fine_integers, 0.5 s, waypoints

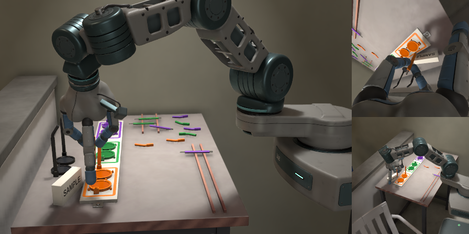R 619 -14 138, -7 -39 -92, 99 -13 -3, 5, tips 0 -12 158, 119 0 143, 0 13 158, -119 0 142. Base. Camera 658 936 494, -22 -93 -31, -97 23 0
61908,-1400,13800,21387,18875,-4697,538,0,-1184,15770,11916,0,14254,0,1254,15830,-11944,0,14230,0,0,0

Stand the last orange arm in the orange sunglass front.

61846,-1360,9797,21501,18892,-4838,27,0,-867,15599,11859,0,14234,0,788,15578,-12014,0,14191,0,0,0
